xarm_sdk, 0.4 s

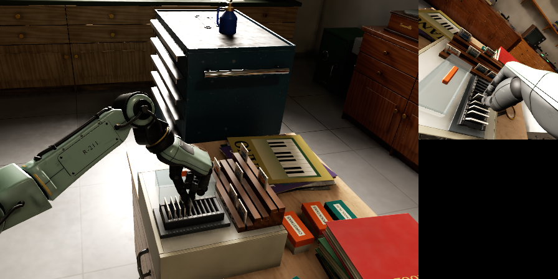R 522 281 200, 0 -4 -100, 100 -4 1, 0, tips 20 45 149, 23 61 150, 8 54 76, -14 51 67. Base. Camera 416 -412 771, 17 84 -51, 98 -16 7
arm.set_servo_cartesian([522.4, 280.7, 200.4, 179.7, 2.3, 87.8])
arm.set_gripper_position(0)
arm.move_thumb(19.5, 44.6, 148.9)
arm.move_index(23.0, 61.0, 149.9)
arm.move_middle(8.0, 54.2, 75.7)
arm.move_ring(-14.2, 51.3, 67.2)
base.move(0.0, 0.0, 0.0)

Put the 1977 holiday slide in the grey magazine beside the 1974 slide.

arm.set_servo_cartesian([522.8, 279.0, 198.7, 179.9, 1.2, 87.8])
arm.move_thumb(19.6, 43.5, 148.9)
arm.move_index(23.5, 61.1, 149.9)
arm.move_middle(8.0, 53.4, 76.5)
arm.move_ring(-14.3, 51.3, 67.1)
base.move(-0.1, 0.0, 0.0)
